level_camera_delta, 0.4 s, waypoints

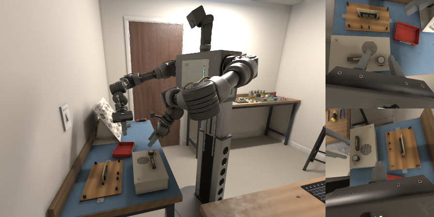R -209 341 730, 22 78 -58, -95 3 -32, 0. L -65 366 680, -58 81 1, -2 -3 100, 50. Base. Camera 518, 0 27 96, 100 0 0

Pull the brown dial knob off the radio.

R581579445505476506500 L500535515497500499500 B500500500
